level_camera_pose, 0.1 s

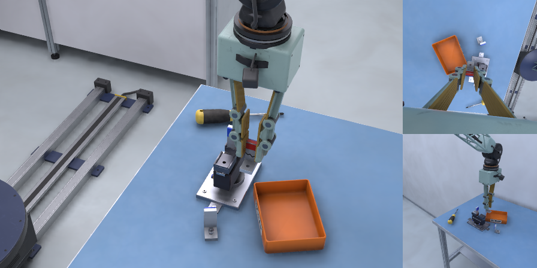R 85 734 821, -2 100 1, -92 -2 40, 22. Camera 881, -1 65 76, 100 1 0
R521684455498600501408498540022

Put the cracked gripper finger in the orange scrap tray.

R530689448499600501408499540000
